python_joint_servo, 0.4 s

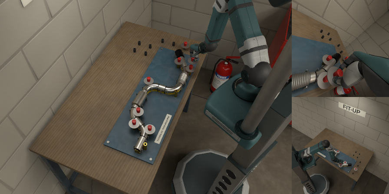R joints 22 49 125 -31 -1, 498 -165 1003, 0 -1 -100, 93 -38 1, 8, tips 16 30 124, 17 61 126, 7 45 63. Torso joints 880. Base. Camera -205 808 2162, 46 -39 -80, -65 -76 0
arm.servo_j([0.392, 0.850, 2.188, -0.548, -0.009])
arm.gripper.move(0.008)
arm.move_thumb(0.016, 0.030, 0.124)
arm.move_index(0.017, 0.061, 0.126)
arm.move_middle(0.007, 0.045, 0.063)
torso.move(0.880)
base.move(0.000, 0.000, 0.000)

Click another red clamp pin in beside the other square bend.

arm.servo_j([0.145, 0.824, 2.398, -0.730, -0.004])
arm.gripper.move(0.000)
arm.move_thumb(0.018, 0.045, 0.119)
arm.move_index(0.018, 0.045, 0.120)
